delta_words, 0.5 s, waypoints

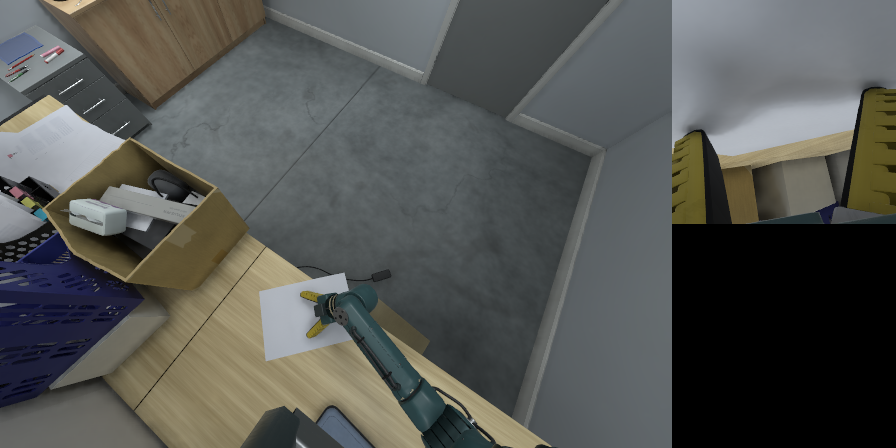R -96 780 -9, -70 70 -15, 21 0 -98, 92. Base. Camera 789, 0 93 36, 100 0 0

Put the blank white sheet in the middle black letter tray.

R right 14 down 3 away 44 ccw 2 tipright 1 close 1 B500500500
